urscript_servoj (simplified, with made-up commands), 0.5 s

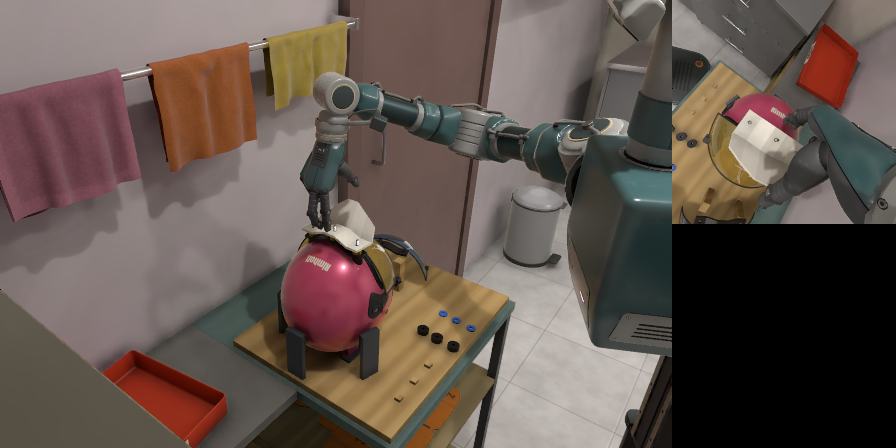R joints 60 60 -44 99 83 -102 -30, 486 -309 1133, -20 -41 -89, 41 79 -46, 96, tips 15 -12 123, 24 105 124, 6 106 125, -10 40 66, -22 40 59. Torso joints 822. Base. Camera 308 642 1639, 17 -85 -50, -98 -19 0
servoj([1.0534, 1.0470, -0.7706, 1.7313, 1.4442, -1.7869, -0.5263])
rq_move(0)
set_thumb([0.015, -0.012, 0.123])
set_index([0.024, 0.105, 0.124])
set_middle([0.006, 0.106, 0.125])
set_ring([-0.010, 0.040, 0.066])
set_little([-0.022, 0.040, 0.059])
set_torso([0.822])
set_base([0.000, 0.000, 0.0000])

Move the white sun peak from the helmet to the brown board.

servoj([0.9882, 1.0665, -0.7792, 1.7353, 1.4211, -1.7198, -0.5504])
set_index([0.024, 0.106, 0.124])
set_middle([0.007, 0.105, 0.125])
set_little([-0.021, 0.040, 0.059])
set_base([0.000, 0.000, 0.0005])
